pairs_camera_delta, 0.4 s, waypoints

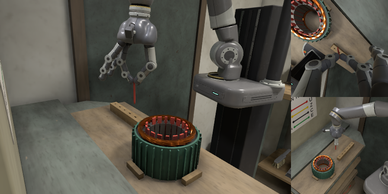R -35 -62 614, -10 93 35, -96 -18 21, 0, tips 0 -12 175, 30 94 177, 0 10 178, -30 96 176. Camera 363, 3 -94 -33

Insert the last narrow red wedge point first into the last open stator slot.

position x=+48 y=+36 z=-95 rotation rx=-0.9 ry=+17.7 rz=+6.5 thumb thumb_x=+0 thumb_y=+9 thumb_z=-4 index index_x=+0 index_y=+0 index_z=+0 middle middle_x=+0 middle_y=-13 middle_z=-6 ring ring_x=+0 ring_y=+0 ring_z=+0
